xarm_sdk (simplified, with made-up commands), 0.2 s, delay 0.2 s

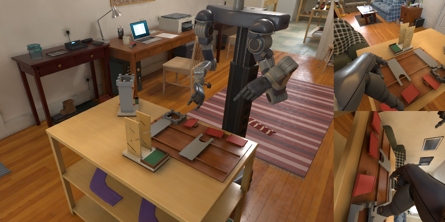R 365 22 114, 66 -4 -75, 20 97 12, 53, tips 15 0 125, 15 93 126, 6 44 74, -10 40 66, -21 39 59. L 341 336 301, 5 -57 -82, -100 -9 0, 71, tips 15 13 123, 15 -104 124, 7 -43 74, -10 -40 66, -21 -39 59. Base. Camera 1285 977 839, -52 -69 -50, -80 60 0
right.set_servo_cartesian([364.8, 21.6, 114.1, 170.6, 40.5, 162.0])
right.set_gripper_position(468)
right.move_thumb(15.1, 0.5, 124.5)
right.move_index(15.2, 93.1, 125.6)
right.move_middle(6.0, 43.6, 74.1)
right.move_ring(-9.8, 39.9, 66.4)
right.move_little(-21.1, 39.2, 59.5)
left.set_servo_cartesian([340.5, 335.7, 301.4, 180.0, -35.2, -84.7])
left.set_gripper_position(629)
left.move_thumb(14.7, 12.6, 122.8)
left.move_index(15.4, -103.6, 124.4)
left.move_middle(6.6, -43.2, 74.0)
left.move_ring(-10.3, -40.4, 65.8)
left.move_little(-21.2, -39.3, 59.5)
base.move(0.0, 0.0, 0.0)

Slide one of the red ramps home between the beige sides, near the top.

right.set_servo_cartesian([347.2, 17.1, 110.0, 168.6, 41.3, 178.9])
right.move_thumb(15.2, 0.6, 124.5)
right.move_index(15.3, 93.2, 125.6)
right.move_ring(-9.8, 40.0, 66.5)
right.move_little(-20.8, 39.2, 59.5)
left.set_servo_cartesian([340.4, 335.6, 301.6, 180.0, -35.2, -84.7])
left.set_gripper_position(632)
left.move_thumb(14.7, 12.7, 123.0)
left.move_index(15.4, -105.7, 123.6)
left.move_middle(6.6, -43.3, 74.2)
left.move_ring(-10.3, -40.3, 65.8)
left.move_little(-21.5, -39.4, 58.8)
base.move(0.1, -0.2, 0.0)
